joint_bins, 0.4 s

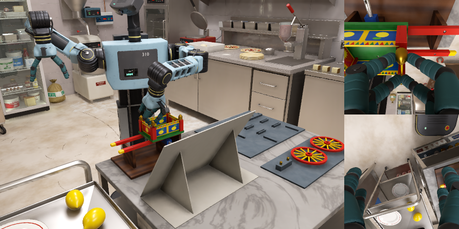R joints 45 132 -19 125 -48 97 104, 263 -395 364, 0 0 -100, 0 100 0, 112, tips 19 -66 131, 19 66 131, -19 66 131, -19 -66 131. L joints 92 3 -88 55 -67 102 -17, 469 -24 205, -40 -11 -91, 31 -95 -2, 12, tips 18 14 130, 19 -14 131, -19 -6 128, -19 5 128. Torso joints 715. Base. Camera 1523 -227 645, -90 25 -37, 28 96 -2

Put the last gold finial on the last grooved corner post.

128 128 128 128 128 128 128 255 128 128 128 128 128 128 128 128 128 128 128 128 128 130 128 131 128 128 129 0 128 128 128 128 128 128 128 128 128 128 128 128 128 128 128 128
